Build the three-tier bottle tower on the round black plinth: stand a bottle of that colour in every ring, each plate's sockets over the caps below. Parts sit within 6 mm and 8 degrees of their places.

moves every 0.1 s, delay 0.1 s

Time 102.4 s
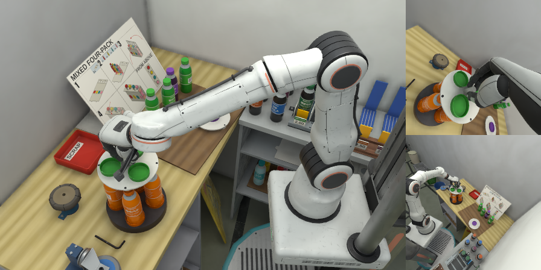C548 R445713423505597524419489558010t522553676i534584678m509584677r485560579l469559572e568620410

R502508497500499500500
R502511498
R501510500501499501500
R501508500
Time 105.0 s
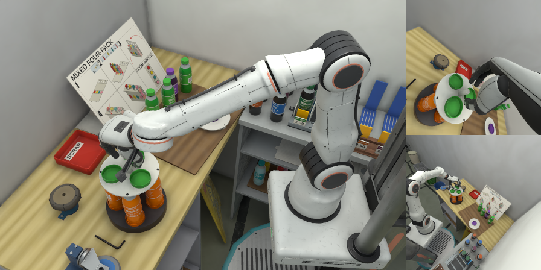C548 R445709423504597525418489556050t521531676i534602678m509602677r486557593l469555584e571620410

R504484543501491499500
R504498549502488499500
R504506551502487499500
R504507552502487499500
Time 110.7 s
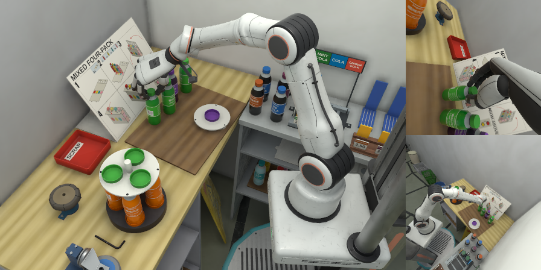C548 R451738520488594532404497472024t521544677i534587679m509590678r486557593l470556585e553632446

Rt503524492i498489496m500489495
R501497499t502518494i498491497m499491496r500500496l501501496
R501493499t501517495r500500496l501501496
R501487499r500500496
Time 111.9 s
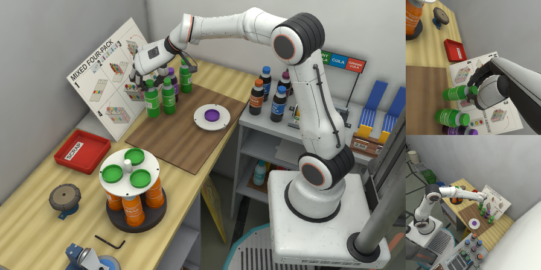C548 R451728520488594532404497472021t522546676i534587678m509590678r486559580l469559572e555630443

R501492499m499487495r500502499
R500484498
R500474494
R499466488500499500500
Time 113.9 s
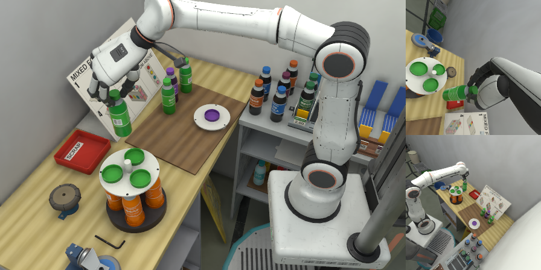C548 R438677445478593528419498441021t522547676i534587678m508590678r486561579l469559572e573620416

R492478451499493501500
R493484453499494500500
R494500457499495500500
R495515464499495500500
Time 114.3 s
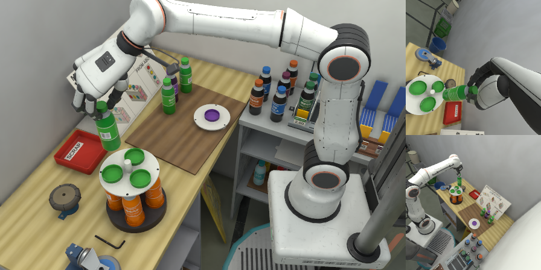C548 R434671424475594525425498434021t522547676i534587678m508590678r486561579l469559572e573620415

R498524478
R500524491
R501520498
R501514500
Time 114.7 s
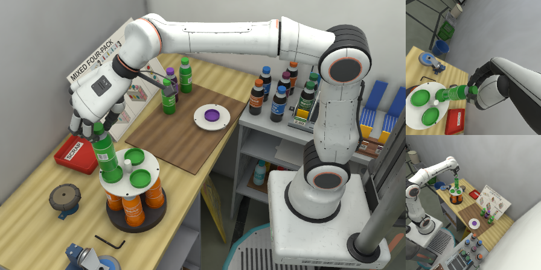C548 R433682418475594524427498432021t522547676i534587678m508590678r486561579l469559572e572620414

R501508501t500524492m500487494
R501504501
R502501501
R502500500
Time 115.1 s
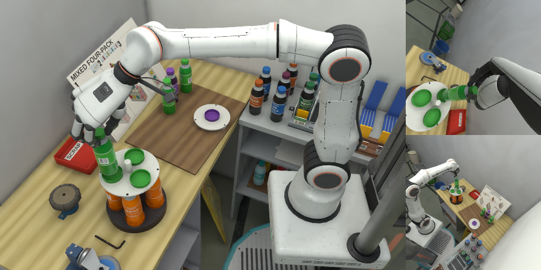C548 R433684418475594524427498432021t521546676i534587678m508590678r486561579l469559572e572620414

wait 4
R501498501
hold
hold
R502499501
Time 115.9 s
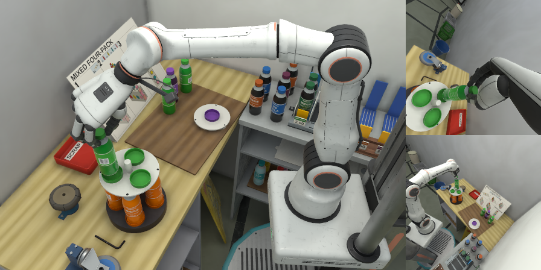C548 R433684418475594524427498432021t521546676i534587678m508590678r486561579l469559572e572620414

hold
hold
R502503501499500500500
R502508502498500500500
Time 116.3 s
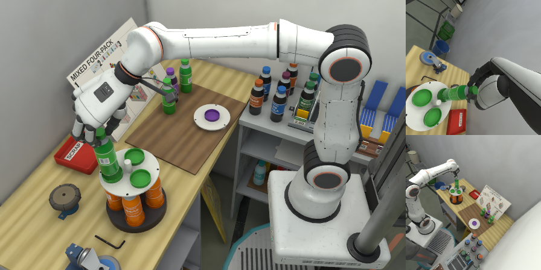C548 R433684418475594524427498432021t521546676i534587678m508590678r486561579l469559572e573620414

R502511502
R502511501
R502509500
R501507500t500518495i498490497m500490496
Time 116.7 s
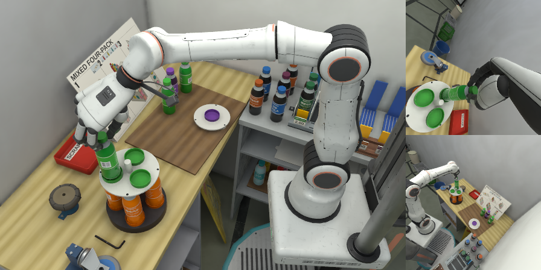C548 R434690419475594522427497432021t521546676i534587678m508590678r486561579l469559572e572620414

R501504500t500506499i499497499m500497499
Rt500499500i500501500m500501500
Ri500502500
Rt500499500i500502500m500502500
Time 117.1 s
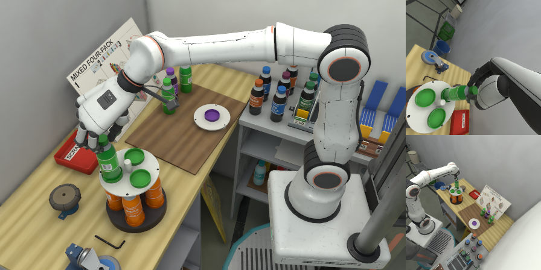C548 R434691418475594523427497432025t521544676i535589678m508592678r486561579l469559572e572620414

Rt500498500i500502500m500502500
Rt500494500i500507500m500506500r500499502l500499502
Rt501492500i500508500m500506500
Rt501494500i499506500m500504500r500497508l501497507
Rm501500500r500498506l501498505
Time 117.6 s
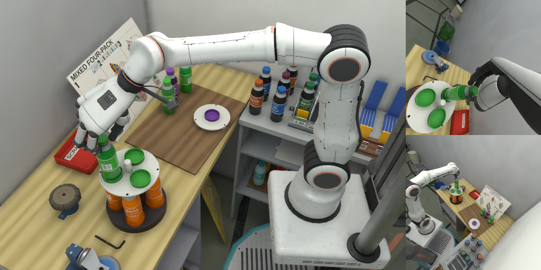C548 R434691418475594522427497432038t521537676i534596678m508598678r486560581l469558574e572620414

Rl501497505
Rr500500503l501498504
hold
Rr500500503
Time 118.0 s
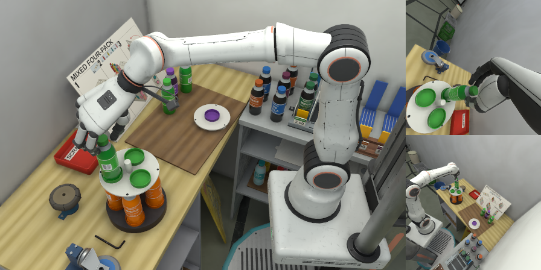C548 R434691418475594522427497432040t522536676i534597678m509597678r486558588l470554581e572620414

Rr500500503l501501502
R501498501t500497500i500503500m500503500r500500503
R501492501t500495500i500505500m500506500r500500503l500501502
R501485500m500505500r500499502
R501473500
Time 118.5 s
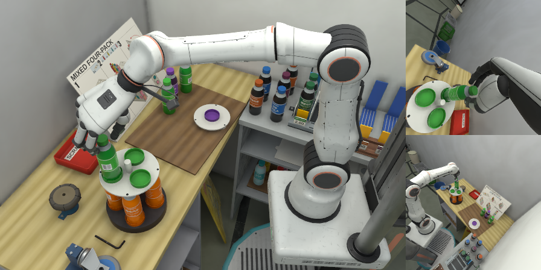C548 R434689419475594522427497432047t521532676i534601678m509601678r486558593l470555584e573620414

R501464503
R504463516499501500500
R509473530499503500500
R512491543500505500500
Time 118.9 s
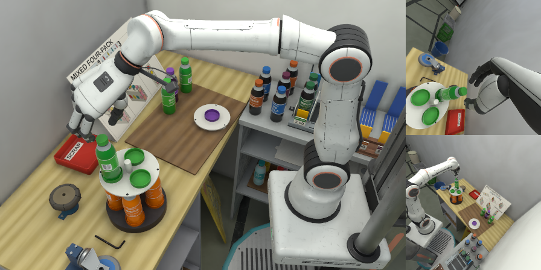C548 R435676423475594522426496433050t521531676i534602678m509602678r486557594l470555584e574620415

R514508549500507499500
R514519551500508499500
R514520550501508500500
R515520550501508500500
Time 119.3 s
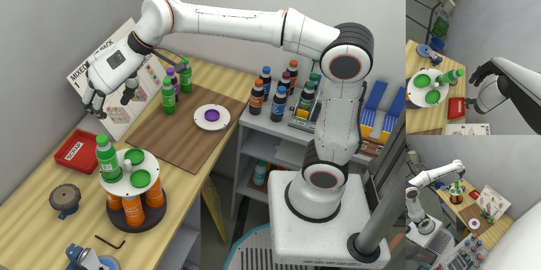C548 R440679443477594524420496440050t521531676i534602678m509602678r486557594l470555584e575619416

R515520551501508500500
R514520550501508500500
R514520550502508499500
R514520551502508499500
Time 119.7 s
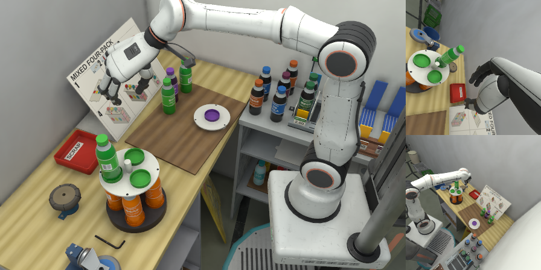C548 R447689468480594527413496452050t521531676i534602678m509602678r486557594l470555584e574620418

R514520550501508500500
R514520550501508500500
R513519549501508500500
R513519550501508500500
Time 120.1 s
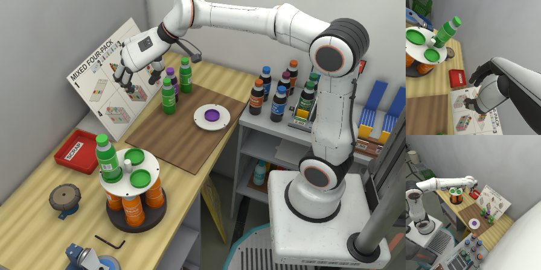C548 R452697487483594529408496460050t521531676i534602678m509602678r486557594l470555584e571621424

R514519550501508500500
R514519550502507500500
R514519550502507500500
R514519550501508500500
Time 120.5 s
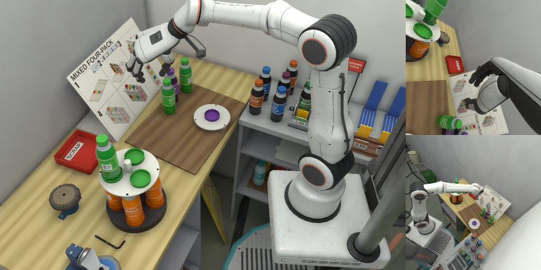C548 R459706512487594531404496472050t521531676i534602678m509602678r486557594l470555584e566623432

R513519548501508500500
R512522545502507500500
R511525538502506500500
R508525526501504500500
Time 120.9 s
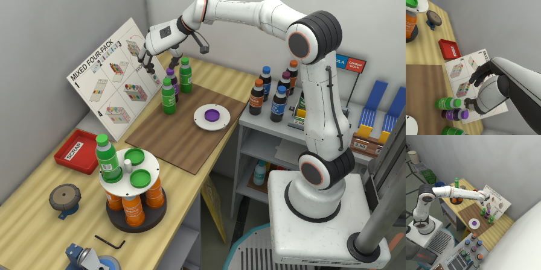C548 R463715530490594533402496481050t521531676i534602678m509602678r486557594l470555584e562627442

R505524515
R502520505
R501516500
R500509499
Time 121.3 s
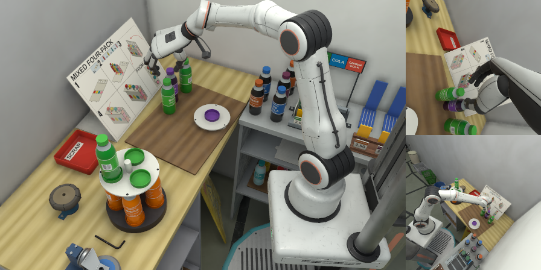C548 R465725536491594533401496484050t521531676i534602678m509602678r486557594l470555584e560629447

R500505499
R501501499
hold
hold
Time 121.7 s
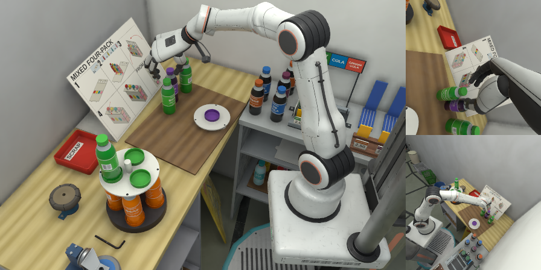C548 R465727537491594533401497484050t521531676i534602678m509602678r486557594l470555584e559630447

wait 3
R500499498
hold
R500499498
hold
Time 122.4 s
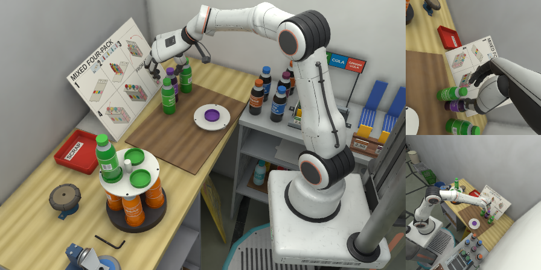C548 R465727536491594533401497484050t521531676i534602678m509602678r486557594l470555584e559630447

hold
R501503499t500503500i500497500m500497500
R502508499t500504500i500498500m500498500
R502514499t501512498i500495499m499495498r500501497l500501498
R501517499501501500500t500502500i500499500m500499500r499500500l501500500
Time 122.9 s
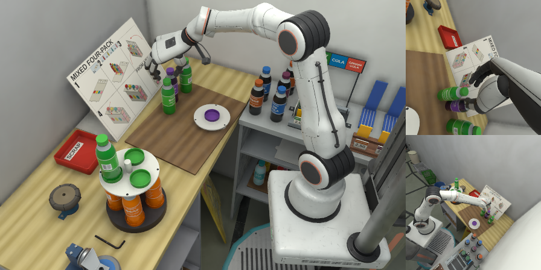C548 R465730536491594533401497484045t522534676i534600678m509600678r486557594l470555584e559630448

R501518499t500507499i500495499m500496499r500500498l501500498
R500515498500500500500t499495501i500501500m500500501r500500502l500500501
R500510499l500500501
R501507499
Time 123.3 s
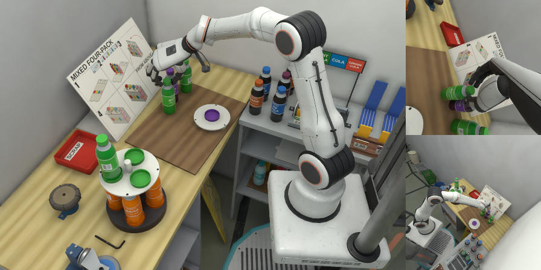C548 R465737536492594534401497485038t521538676i534597677m509597677r486557593l470556583e557632450

Rm500501500
R501500499
hold
Rt500505500i500496500m500494500
Rt500511500i500491500m500489500
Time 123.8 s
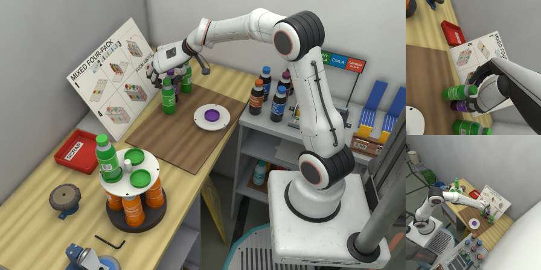C548 R465739536492594534401497484042t521535676i534598678m509598678r486557594l470555584e557632450

Rt500511500i500490500m500488500
Rt500511500i500489500m500488500
Rt500499500i500496501m500499500
Rt501509497i499499499m500497497r500500498l500500499
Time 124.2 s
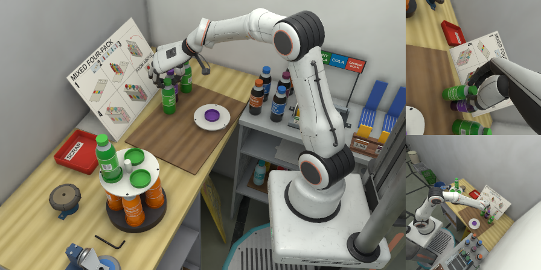C548 R465738536492594534401497484024t521543677i534588678m509587679r486557594l470555584e557632450

Rt502520493i498496497m500493495r500500496l501500496
Ri499495497r500500496l501501496
R501496499i499491498m499490497r500500496l501501496
R501490499i499491498r500500496l501501496
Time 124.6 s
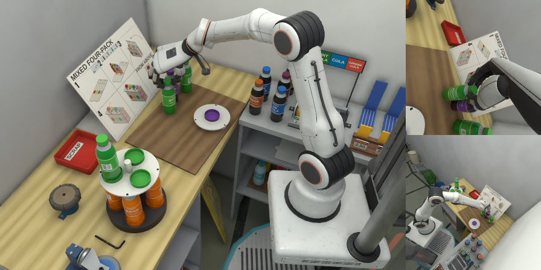C548 R465739536492594534401497484022t522546676i534590677m509589678r486557590l470556581e557632450

R500483499t501517495i498490497m499489496r500500496
R500476499t501520494i498489497m500488495r500501496l500501497
R501476498t501523492i498488496m500487494r499501496l500501497
R501480499t501525492i498488496r499501496l500501497
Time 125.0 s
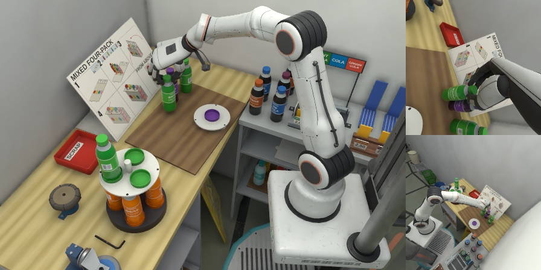C548 R465732536492594534401497484022t522546676i533589678m509588678r486558585l470557577e559630447

R501489499r499501496l500501497
hold
Rr500502498l500501498
hold
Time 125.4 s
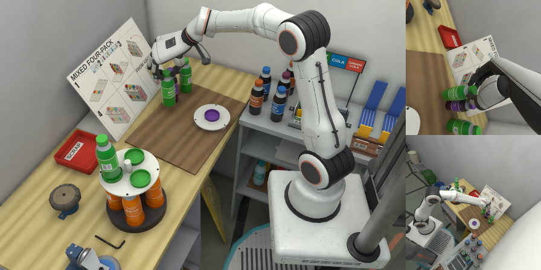C548 R465728536492594534401497484021t522546676i533589678m509588678r486559581l469559573e559630447

hold
R500492498t501524492r500502499
R500484497
R500474493500499500500
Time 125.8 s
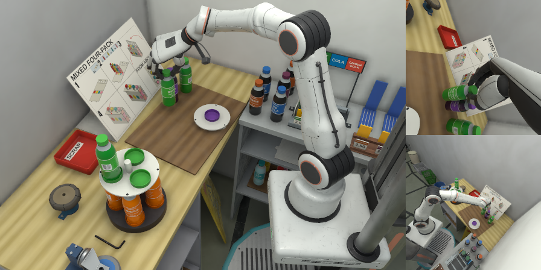C548 R465725536492594534401497484021t522546676i533589678m509588678r486561579l469559572e560629446

R499467487500497500500
R497462477500494500500
R495461467500490500500
R494464460500488500500
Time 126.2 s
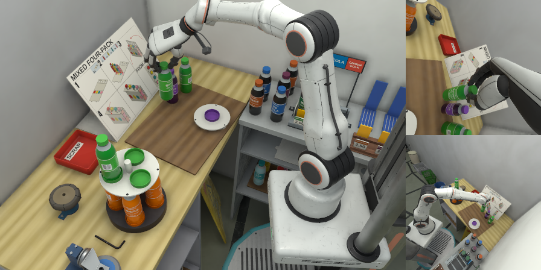C548 R464711527489594533403497476021t522546676i533589678m509588678r486561579l469559572e564626439

R494469456499488499500
R494475452499488499500
R493478450499487499500
R493480450498487500500
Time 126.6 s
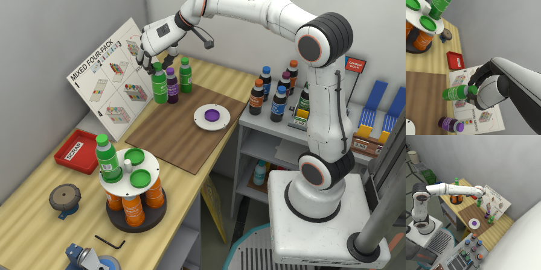C548 R460699504483594531410498456021t522546676i533589678m509588678r486561579l469559572e568622430

R492482450498488500500
R492483450498488500500
R492482449498487499500
R493482450498487499500t500524492
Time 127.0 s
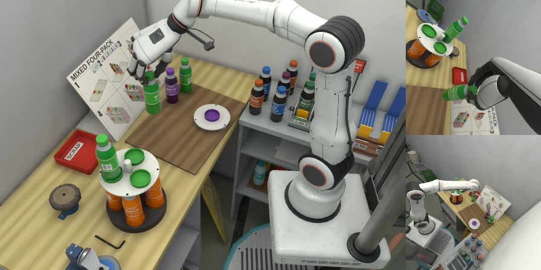C548 R456692485479594527418498443021t522546676i533589678m509588678r486561579l469559572e571621424

R493483450499488500500
R492483449498488500500
R492483450498487500500
R492483450498487500500
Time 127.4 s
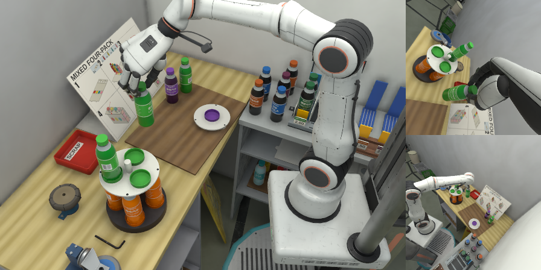C548 R452685461474594521432498427021t521546676i533589678m509588678r486561579l469559572e574620419

R492484450499488500500
R493488454499490500500
R493492458498492500500
R495496464498494500500
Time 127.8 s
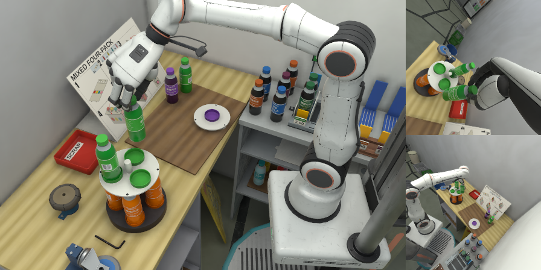C548 R449681444472594517441498419021t521546676i533589678m509588678r486561579l469559572e575619417

R496500472
R498505483
R500508491
R501507498
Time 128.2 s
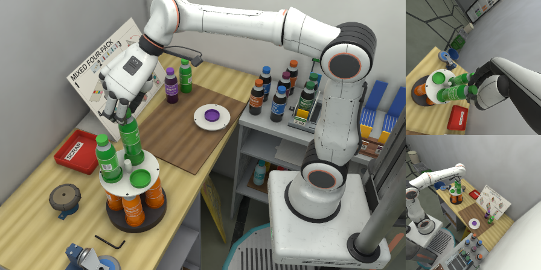C548 R448683435472595516443497418021t521546676i533589678m509588678r486561579l469559572e576619416

R501504500
hold
hold
hold
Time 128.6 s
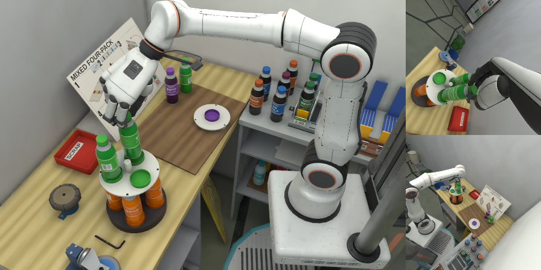C548 R448684435472595516443497418021t521546676i533589678m509588678r486561579l469559572e576619416

hold
R501499500
R501499501t499524492
hold
hold
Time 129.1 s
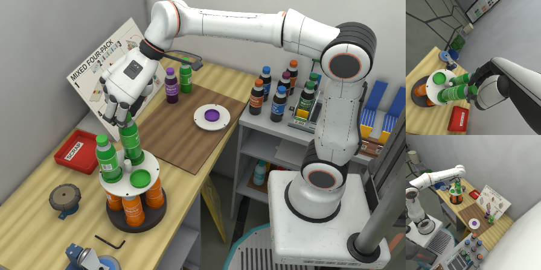C548 R448684435471595516443497418021t521546676i533589678m509588678r486561579l469559572e576619416

hold
R501503501
R502508501
R502511501
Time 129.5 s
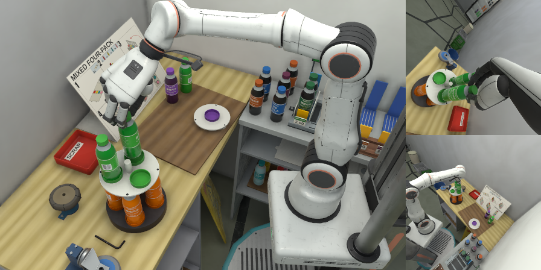C548 R447686435471595516443497418021t520546676i533589678m509588678r486561579l469559572e576619416

R501511500
R501509500
R501508500t500518494i499491497m500490496
Rt500506498i500497499m500497499
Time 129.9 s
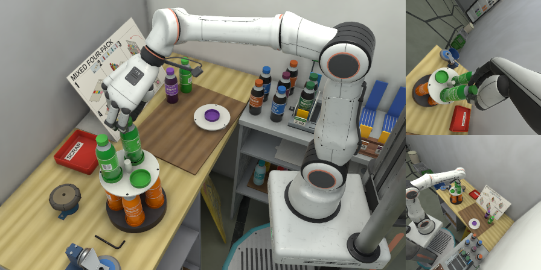C548 R448691435472595516443497418021t520546676i533589677m509588678r486561579l469559572e575619416

Rt500499500i500501500m500501500
R501500500500500499500t500499500i500502500
Rt500499500i499502500m500502500
Rt500499500i500503500m500502500
